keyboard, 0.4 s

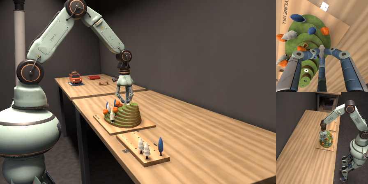R -81 310 1373, 0 100 0, 94 0 33, 14, tips 0 -16 145, 13 7 145, -12 7 145. Base. Camera 397, -1 19 98, 100 4 0

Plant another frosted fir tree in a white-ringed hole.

> a1 f6 x13 thumb 0 -8 3 index 9 7 6 middle -9 5 5
